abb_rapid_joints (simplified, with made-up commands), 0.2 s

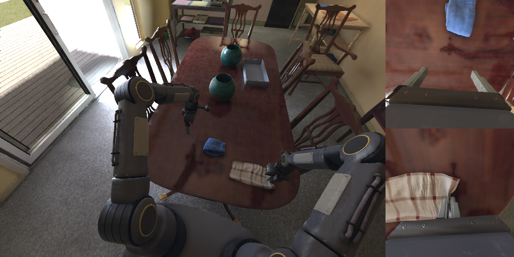R joints 13 61 -5 92 -30 25 9, 481 -267 743, 0 5 -100, 4 -100 -5, 5. L joints 10 58 14 70 -39 59 -67, 596 222 884, 0 0 -100, -100 -6 0, 110. Torso joints 568. Base. Camera 45 25 1576, 59 20 -78, 32 -95 0
T_ROB_R: MoveAbsJ [13.2,61.4,-4.9,92.0,-29.9,24.8,9.1], v10, fine, tool0;
T_ROB_R: g_MoveTo 5.0;
T_ROB_L: MoveAbsJ [10.3,58.0,14.5,69.7,-38.8,58.6,-66.6], v10, fine, tool0;
T_ROB_L: g_MoveTo 109.5;
Set_torso [568.0];
Set_base [0.0,0.0,0.0];

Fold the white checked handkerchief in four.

T_ROB_R: MoveAbsJ [13.4,62.3,-4.7,91.8,-29.8,24.3,9.1], v30, fine, tool0;
T_ROB_R: g_MoveTo 5.7;
T_ROB_L: MoveAbsJ [10.3,58.0,14.5,69.5,-38.8,58.7,-66.6], v10, fine, tool0;
Set_base [0.0,0.1,0.0];
